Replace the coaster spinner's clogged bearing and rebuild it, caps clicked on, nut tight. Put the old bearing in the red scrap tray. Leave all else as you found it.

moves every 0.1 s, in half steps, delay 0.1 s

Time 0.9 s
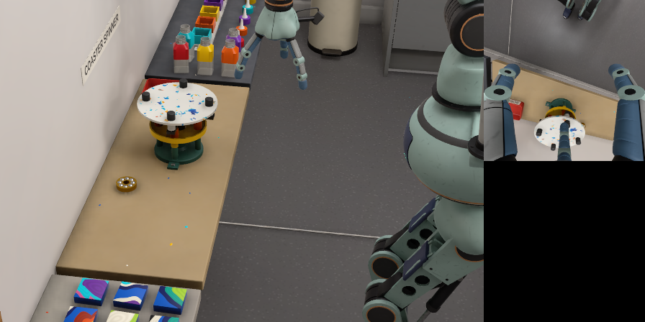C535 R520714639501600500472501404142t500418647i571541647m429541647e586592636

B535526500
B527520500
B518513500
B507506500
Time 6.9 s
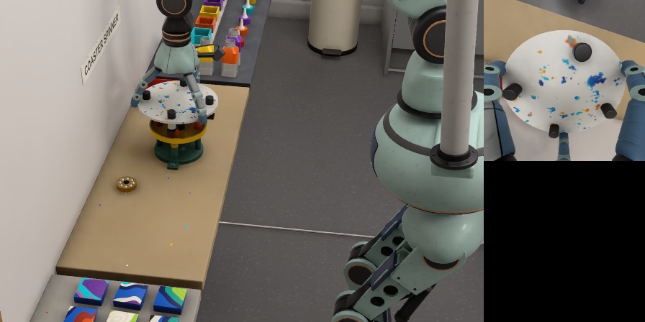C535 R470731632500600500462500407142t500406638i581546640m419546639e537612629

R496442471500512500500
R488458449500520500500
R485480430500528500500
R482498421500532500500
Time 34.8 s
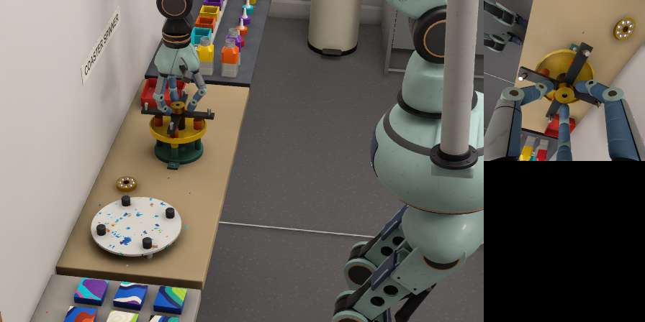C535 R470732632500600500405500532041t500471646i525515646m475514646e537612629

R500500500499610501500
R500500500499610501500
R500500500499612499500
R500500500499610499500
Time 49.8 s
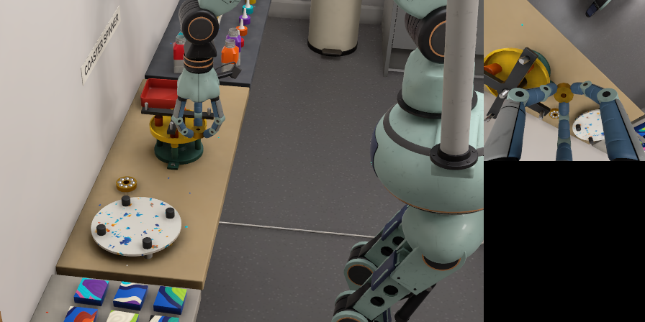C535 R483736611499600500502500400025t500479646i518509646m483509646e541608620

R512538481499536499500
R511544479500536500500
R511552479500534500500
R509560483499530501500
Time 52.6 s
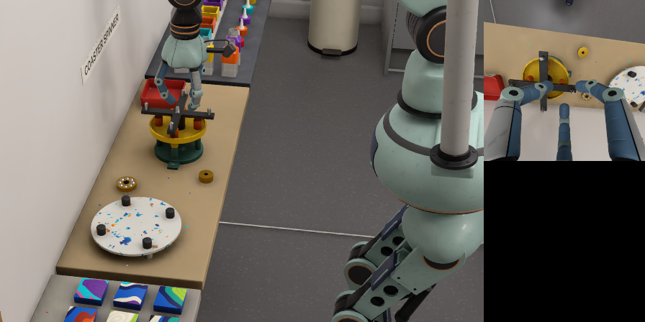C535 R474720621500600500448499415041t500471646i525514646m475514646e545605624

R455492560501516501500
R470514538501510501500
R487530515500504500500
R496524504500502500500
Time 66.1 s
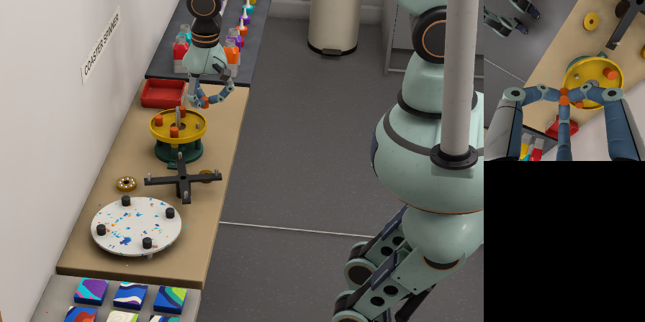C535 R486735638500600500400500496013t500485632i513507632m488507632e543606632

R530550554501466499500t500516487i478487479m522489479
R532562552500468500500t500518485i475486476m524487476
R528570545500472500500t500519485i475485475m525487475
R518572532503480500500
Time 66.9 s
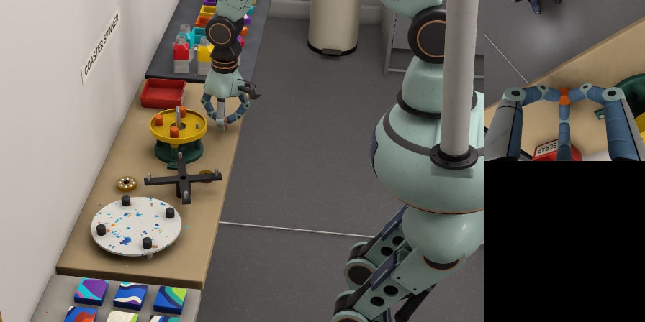C535 R495760654500600500408500461013t500485632i513507632m488507632e534619643

Rt500513490i481489484m519491484
hold
Rt500515489i479488481m521489481
Rt500508495i488493492m512494492
R500500500t500500499i499500500m501500500
Rt500498500i502501500m498501500
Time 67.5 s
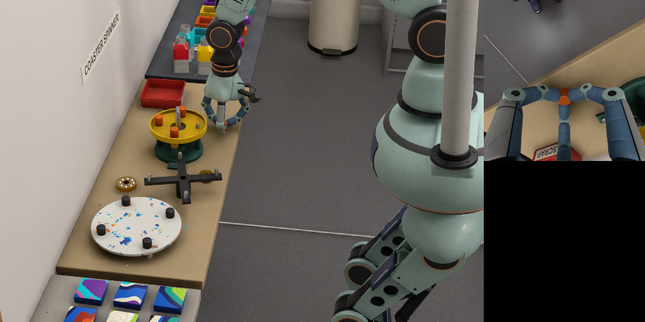C535 R496761654500600501408500462013t500485632i513507632m488507632e533619643

Rt500496500i504502500m496502500
Rt500492501i507504500m492505500
Rt500492500i507504500
Rt500496500i504503500
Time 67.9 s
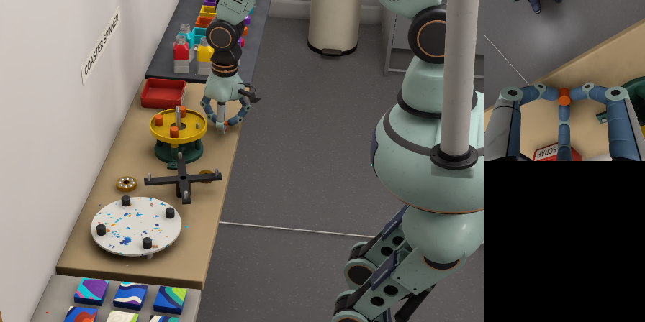C535 R496761654500600501408500462022t500480633i517509633m484509632e533619643

Ri501501500m499501500
R499486499500498500500
R494460497500494500500
R488442492500486500500
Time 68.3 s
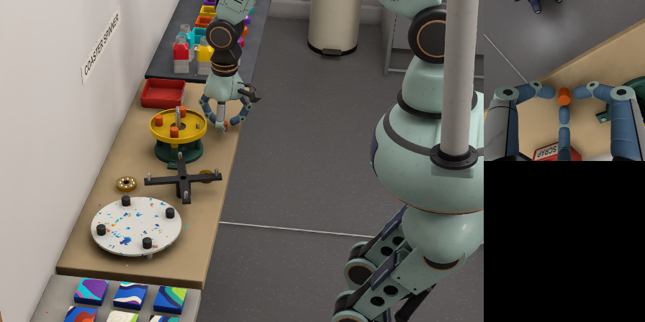C535 R495760654500600501408500461031t500476633i520512633m480512633e533619643

R479438489500476500500
R471446486500470500500
R467454484499466499500
R467462484499466499500
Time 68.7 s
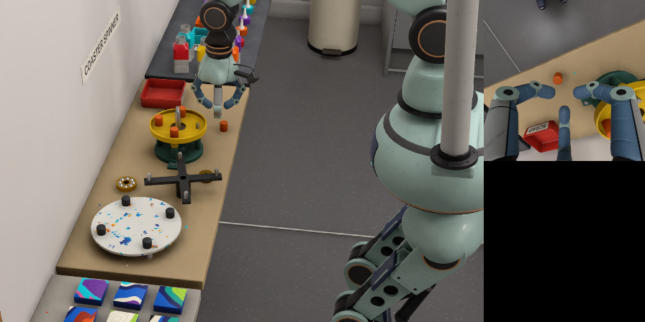C535 R491747652500600501415500447031t500476633i520512633m480512633e539612640

R467464484500466500500
R468472483500466500500
R467476484500466500500
R467480484500466500500
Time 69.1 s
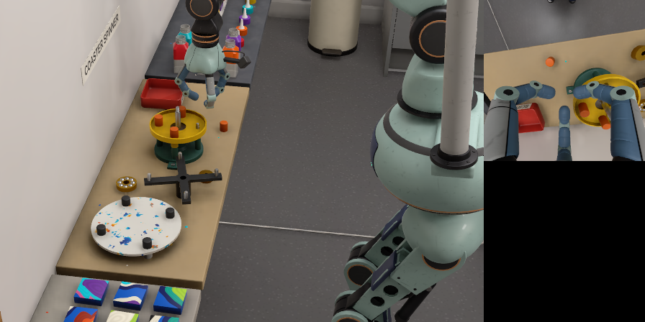C535 R484740648500600500432500427031t500476633i520512633m480512633e540610637

R468484486500466500500
R468492486500466500500
R468498486500466500500
R471508486500470500500
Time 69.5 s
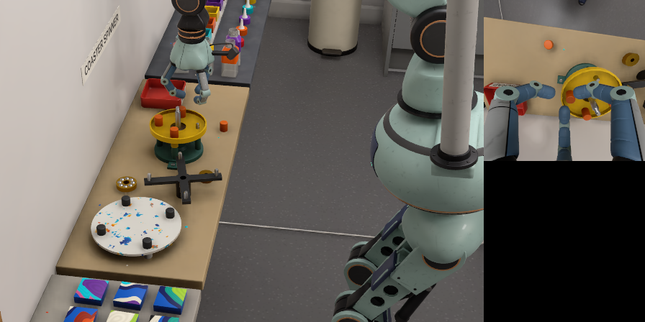C535 R477736645500600500452501412031t500476633i520512633m480512633e538612635

R478522488499476501500
R485532492500484503500
R493536498501494501500
R497528500
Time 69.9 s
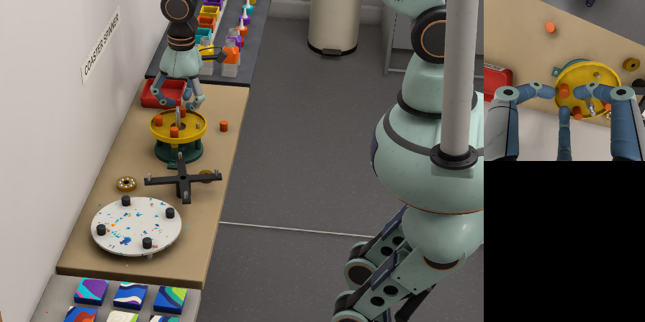C535 R472740642500600500470500405031t500476633i520512633m480512633e534616634

R500514500500500500500
hold
hold
hold
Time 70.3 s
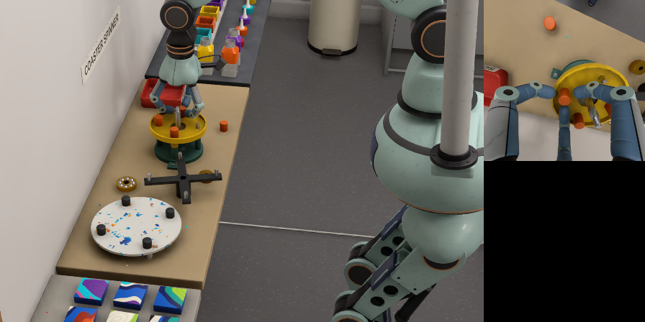C535 R472744642500600501470500404031t500476633i520512633m480512633e532618634

hold
Rt500506500i496498500m504497500
hold
Rt500505500i496498500m504497500
Rt500504500i496497500m505498500
Rt500503500i496497500m505498500
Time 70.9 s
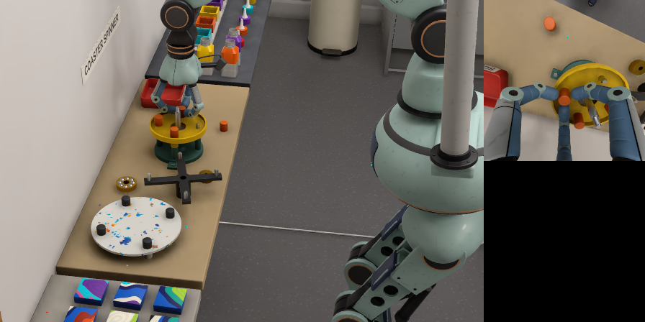C535 R472744642500600501470500405022t500482633i517510633m483509633e532618635

Rt500504500i496497500m505498500
Rt500502500i495498500m500499500
Rt500506495i490495492m510494492
R500500500t500514488i481489482m520489482
Rt500515487i480488480m521488480
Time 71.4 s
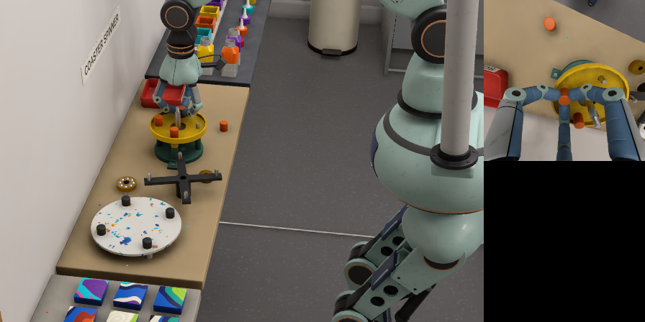C535 R472744642500600500470500405014t500485633i513507633m487508633e532618634

Rt500513490i482490484m519489484
hold
R499500501499500501500
hold
R500494500t500514490i481489483m520489483
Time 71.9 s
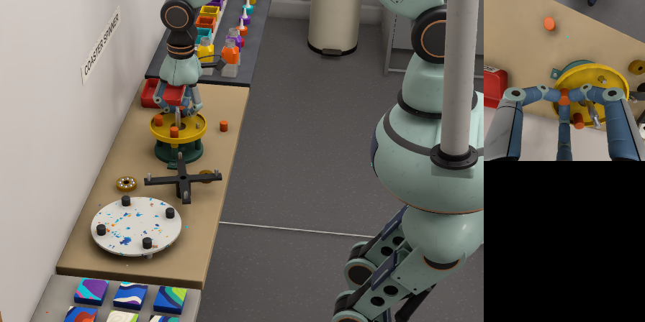C535 R472744642500600500470500405013t500486632i513507632m488507632e532618635

R500482500t500516488i479488480m522487480
R500466500t500518485i477486476m524486476
R500454500t500519484i476486475m525486474
R501458504m525486475
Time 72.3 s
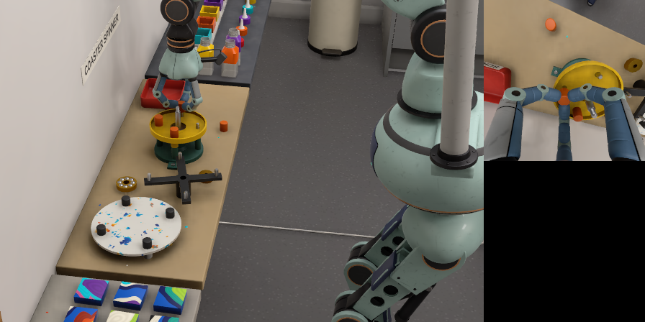C535 R472739642499600500470500405013t500486632i512507632m487507632e534616634

R501464510500496500500
R503486527500490500500
R505518553501484499500
R506552565501482499500
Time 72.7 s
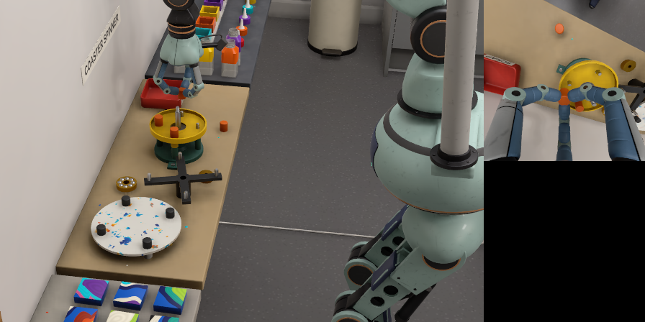C535 R472734647499600500475500403013t500486632i512507632m487507632e537613635

R504576561500482500500
R505588544500486500500
R503588524500492500500
R501574510
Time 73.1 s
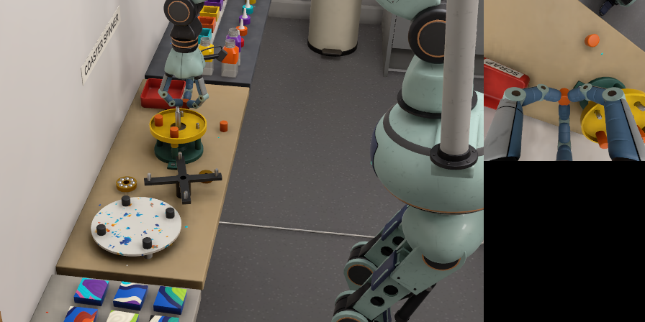C535 R473751658500600499487500401013t500486632i512507632m487507632e531622643

R500554506
R500530503501500501500
R500514500
hold
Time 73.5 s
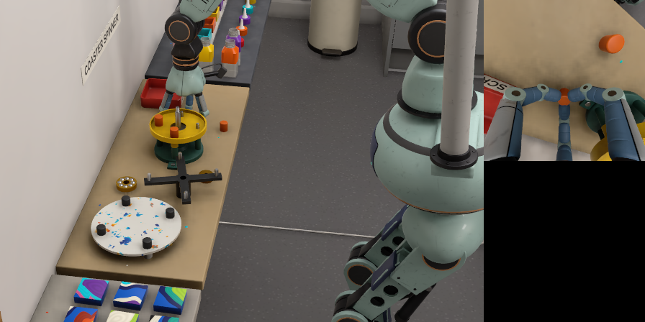C535 R473761659500600500487500401013t500486632i512507632m487507632e526629645

R501500499
hold
Rt500510493i486492489m515492489
Rt500500499i499500500m501500500
R500498500t500498500i502501500m498501500
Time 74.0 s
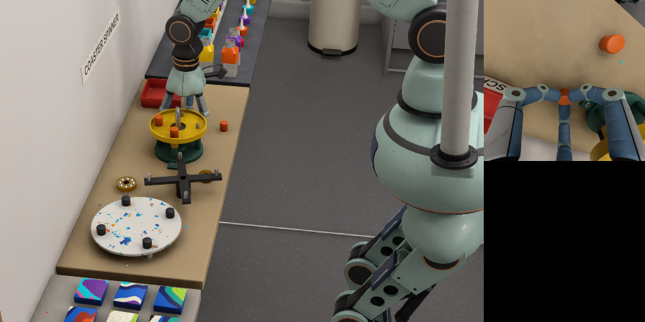C535 R473761659500600500487500401013t500486632i512507632m487507632e526629645

Rt500496500i504502500m496502500
Rt500491501i507504500m493504500
Rt500492500m493504500
Rt500496500m496503500
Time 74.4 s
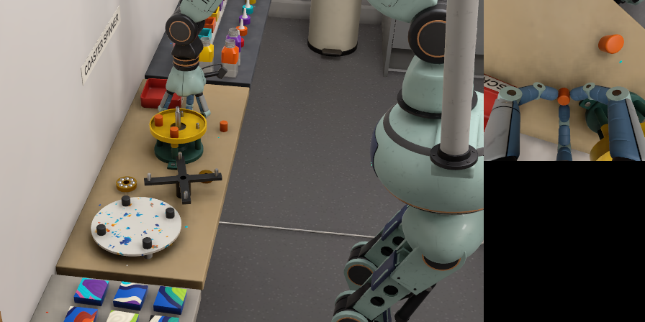C535 R473761659500600500487500401025t500479633i518510632m482510633e526629645

hold
R500486500
R500462500
R499434496500502500500
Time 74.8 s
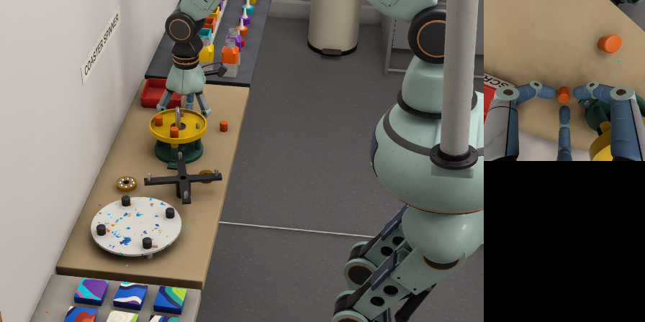C535 R473758659500600500487500401031t500476633i520512633m480512633e527629644

R495416488500508500500
R488412478500516500500
R483418467500524500500
R479434459499530499500
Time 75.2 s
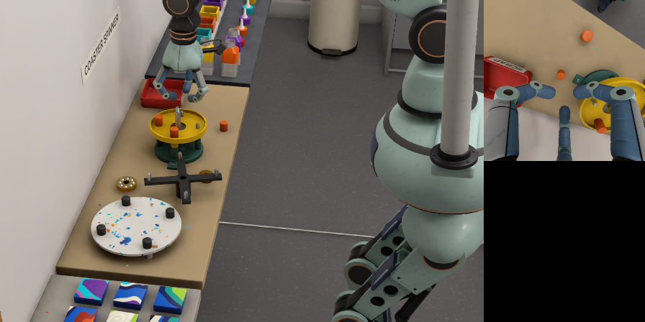C535 R472741656499600500479500402031t500476633i520512633m480512633e533619641

R475450458499532499500
R476464459499532499500
R476474456500534500500
R478486458500534500500
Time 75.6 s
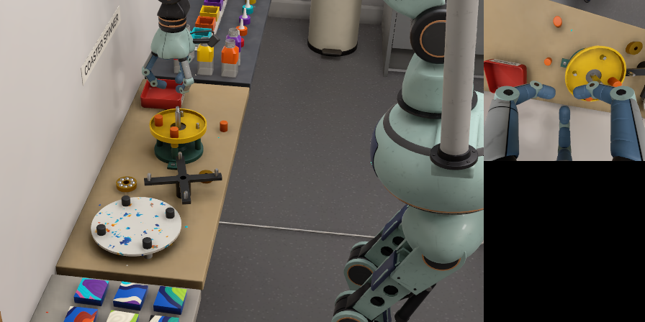C535 R467731647500600500456500410031t500476633i520512633m480512633e535615636

R476494456497534500500
R476508459497532500500
R478522461500530500500
R483538467500524500500
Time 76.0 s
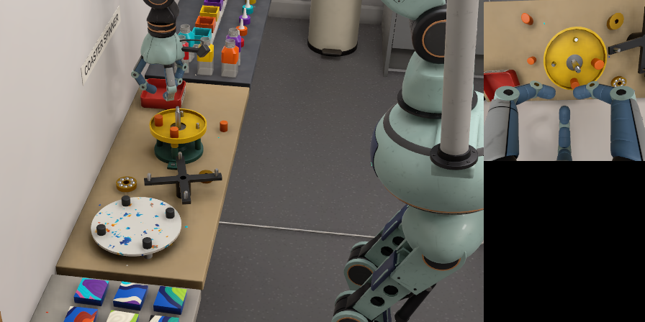C535 R462731638500600500435500424031t500476633i520512633m480512633e533616632

R487554477500518500500
R492558488499510501500
R496546496499504501500
R499528499
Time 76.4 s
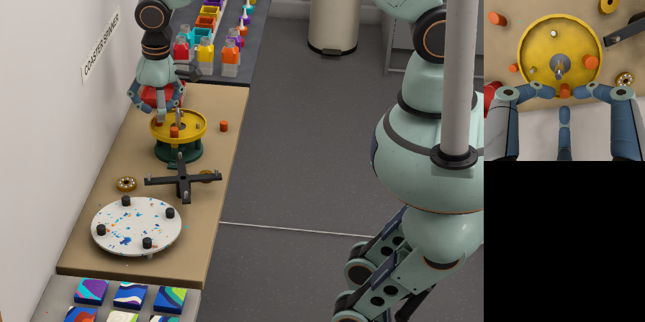C535 R459742633500600500427500432031t500476633i520512633m480512633e528623630

R501512499
R500502500
R500500500
hold
hold
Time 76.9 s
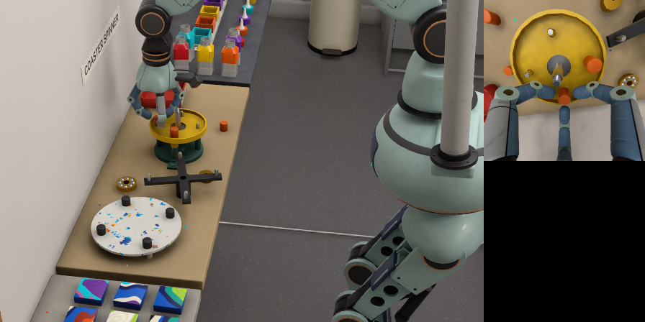C535 R459744633500600500427500432031t500476633i520512633m480512633e526625630

hold
Rt500506500i496498500m504497500
hold
Ri496498500m504497500
Rt500503500i496497500m504497500
Rt500503500i496497500m504498500
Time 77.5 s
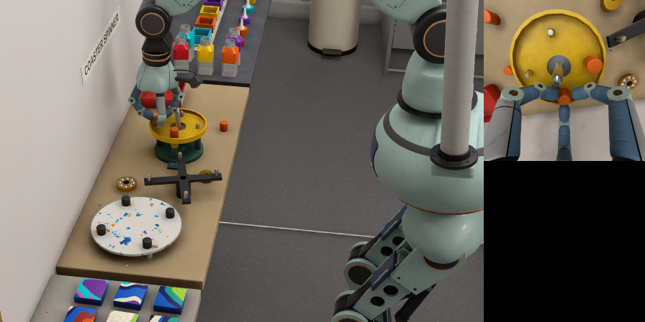C535 R459744633500600500427500432022t500482633i517510633m483510633e526625630

Rt500503500i496497500m505498500
Rt500504500i495498500m505498500
Rt500503497i495497496m505497496
Rt500511492i485492487m515491487
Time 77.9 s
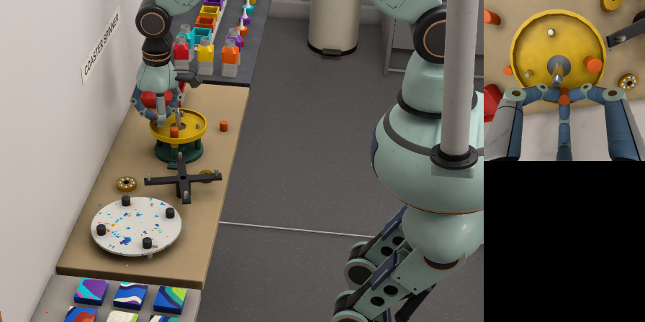C535 R459744633500600500427500432014t500485633i513507634m487508634e526625630

Rt500517485i477487476m523487476
Rt500519484i475486475m525486474
Rt500519485
R500500500
Rt500518485m525485474
R500494500
R500484500
R500466500
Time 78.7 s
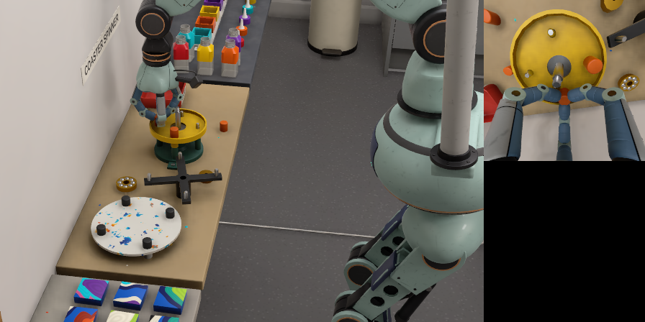C535 R460744633500600500427500432013t500486632i512507632m487507633e526625630

R500450500
R501458501
R500464508500502500500
R497480530500510500500
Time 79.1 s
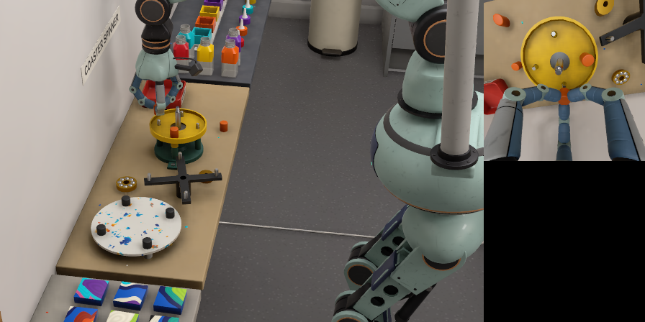C535 R459736633500600500427499432013t500486632i512507632m487507633e529621630

R493502558500520500500
R492524580501526499500
R492536592500530500500
R492552589500528500500
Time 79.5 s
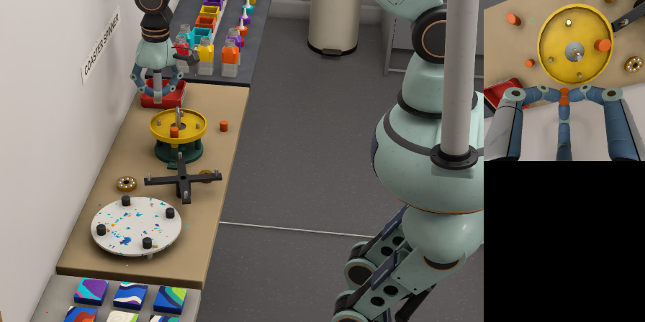C535 R458735644500600500419500442013t500486632i512507632m487507633e529622635

R494566582500526500500
R493576561500520500500
R496580537501514501500
R499572520
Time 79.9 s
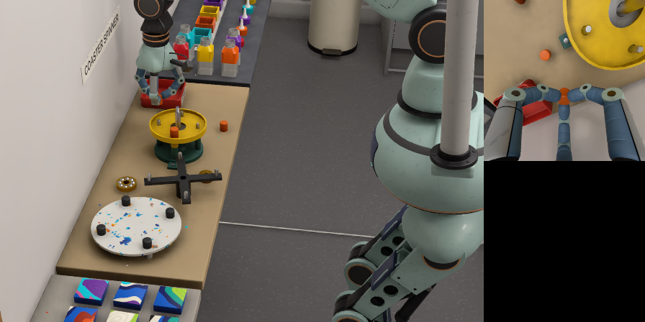C535 R457749661500600499409500458013t500486632i512507632m487507633e524633644

R500552508
R500530503
R500512500
hold
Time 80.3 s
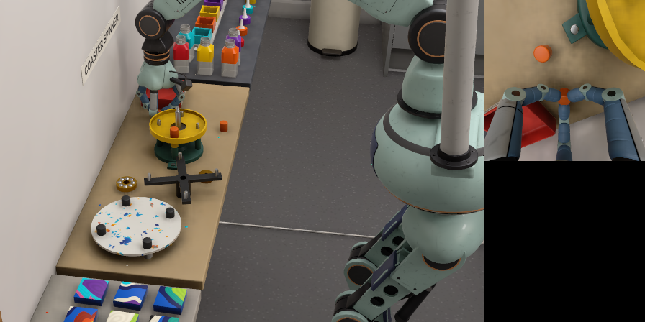C535 R456761664500600500408500461013t500486632i512507632m487507633e521641646

hold
hold
Rt500510493i486492489m515492488
Rt500500499i499500500m501500500
Rt500498500i502501500m498501500
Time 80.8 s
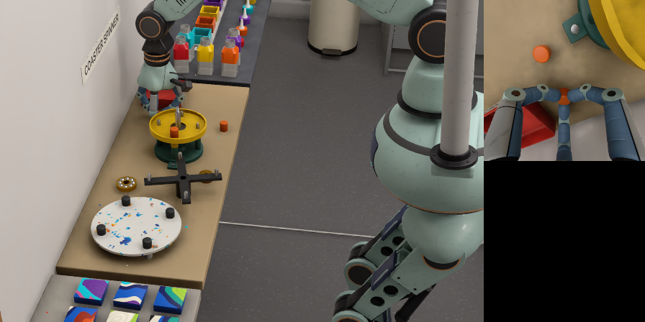C535 R456761664500600500408500461013t500486632i512507632m487507633e521641646

Rt500496500i504502500m496502500
Rt500491501i508504500m493504500
Rt500492500i507504500
Rt500496500m496503500
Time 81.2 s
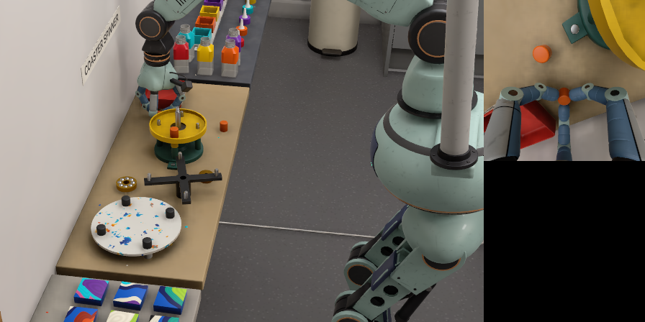C535 R456761664500600500408500461022t500481632i516509632m483509633e521641646

R500494500i502501500
R501472499
R502446496
R505422482
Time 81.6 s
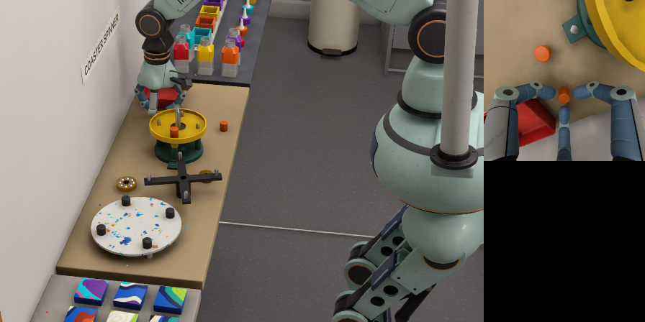C535 R456758664499600500408500461031t500477632i521512632m479512633e521639646

R509414465500496500500
R516418447499494499500
R520424433499492499500
R523438422499490499500
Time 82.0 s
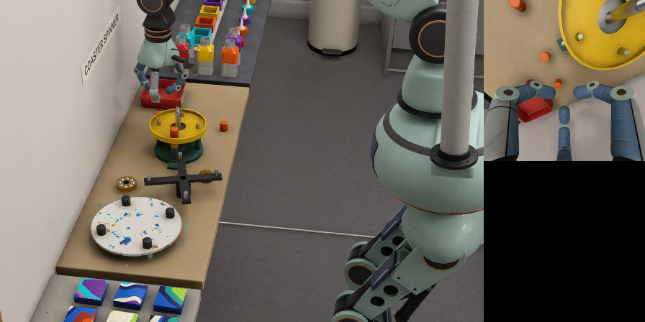C535 R458741657499600500409499459031t500477632i521512632m479512633e528626641

R524448413500490500500
R525464409501490499500
R525478406500488497500
R525504409499490499500
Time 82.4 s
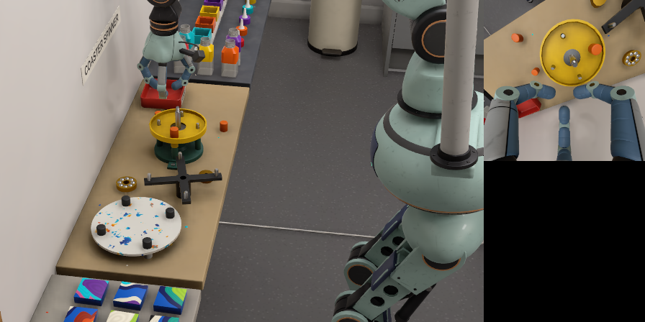C535 R464729639499600501412500452031t500477632i521512632m479512633e535615632

R522528420499492499500
R515552448499494499500
R508568471
R502562490499498501500
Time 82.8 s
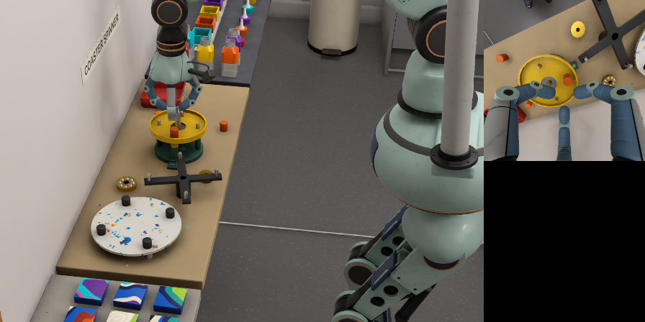C535 R469734622500600501416500446031t500477632i521512632m479512633e534614625

R500542497
R500520500
hold
R500502500
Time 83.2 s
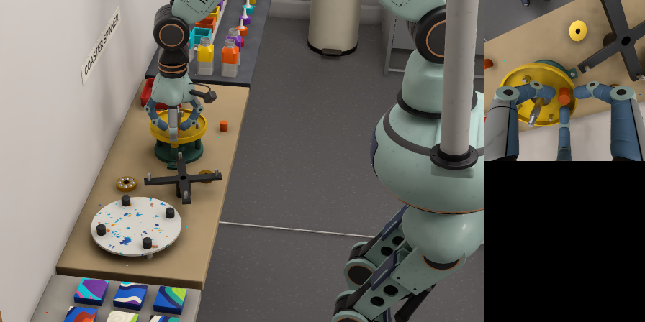C535 R469744621500600500416500446031t500477632i521512632m479512633e530619624

hold
hold
hold
Rt500506500i496498500m505497500
hold
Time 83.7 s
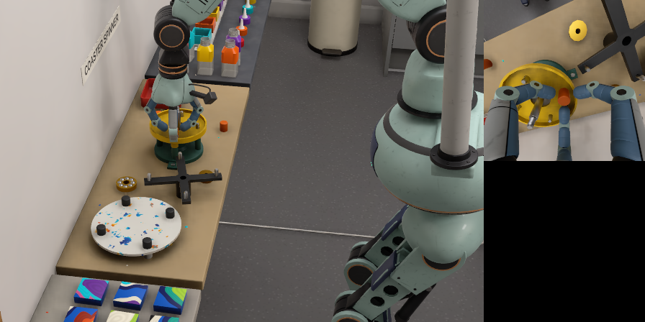C535 R469744621500600500416500446031t500477632i520512632m479512633e530619624

Ri496498500m505497500
Rt500503500i496498500m505497499
Rt500503500i496498500m505497499
Rt500503500i496498500m505497500
